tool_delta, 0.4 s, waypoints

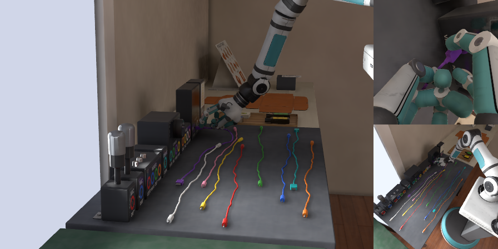R 84 483 2123, -70 70 13, -4 -22 97, 30, tips 0 14 125, 37 -16 146, 19 30 145, 16 -10 103, 22 8 80. Base. Camera 519, 0 21 98, 100 0 0

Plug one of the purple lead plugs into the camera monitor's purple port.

R500499500500500500504t500514475i488508501m496489502r496493491l498498514 B500500500
